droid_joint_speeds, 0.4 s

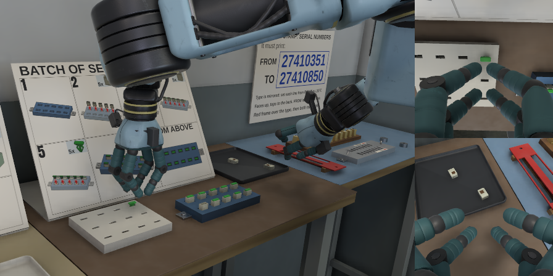R joints 22 64 -84 140 -16 -102 -152, 324 -286 88, 61 -46 -64, -60 -80 0, 37, tips 19 -26 111, 19 27 111, -19 17 131, -19 -17 131. L joints 68 25 -90 81 -108 79 -48, 492 93 62, -1 1 -100, -28 -96 -1, 4, tips 18 10 131, 19 -10 131, -19 -10 130, -19 11 131. Torso joints 783. Base. Camera 2 727 394, 46 -84 -27, -86 -50 8

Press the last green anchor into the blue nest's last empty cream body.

[0.00, 0.00, 0.00, 0.00, 0.00, 0.00, 0.00, 0.67, 0.000, 0.000, 0.000, 0.000, 0.000, 0.000, 0.000, 0.000, 0.000, 0.000, 0.000, 0.000, -0.06, -0.02, -0.03, -0.03, -0.05, -0.09, -0.01, 0.96, 0.000, 0.000, 0.000, 0.000, 0.000, 0.000, 0.000, 0.000, 0.000, 0.000, 0.000, 0.000, 0.000, 0.000, 0.000, 0.000]
